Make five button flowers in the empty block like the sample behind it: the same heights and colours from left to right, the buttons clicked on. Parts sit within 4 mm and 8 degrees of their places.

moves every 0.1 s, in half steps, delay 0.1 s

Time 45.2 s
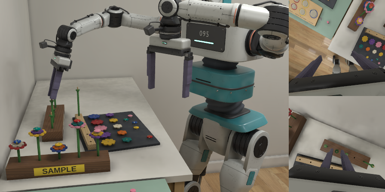C518 R405609596474596486457502590032e463534667 L519581522500600500425500566128e590522498

R562472572503500497500
R571482580503500497507
R570488582502500496500
R565488575502500496500
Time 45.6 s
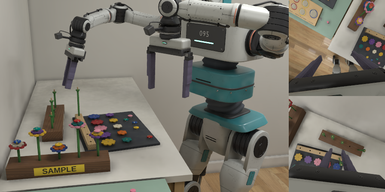C518 R417603610475596487457500590039e468532685 L519581522500600500425500566128e590522498

R551492558
R535496540503500497500
R517498521
R506500507
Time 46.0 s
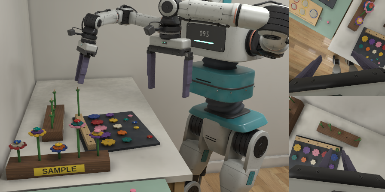C518 R429601623476596488457500590039e474535700 L519581522500600500425500566128e590522498

hold
hold
R500500500
hold
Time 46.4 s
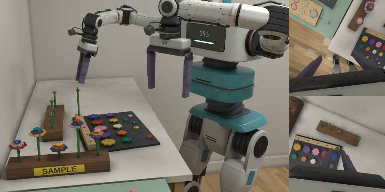C518 R429601624477597489457500590039e474536701 L519581522500600500425500566128e590522498

hold
R496510498500500500497e499496497
R495524498500500500494e498494495
R491534496e496502494
R488540497500500500494e494508493
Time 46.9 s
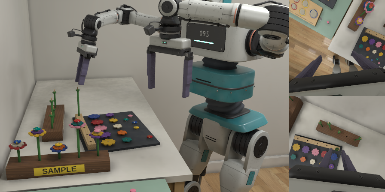C518 R428604624477597489457500590038e474535700 L519581522500600500425500566128e590522498

R490536498
R493528497
hold
R500504500
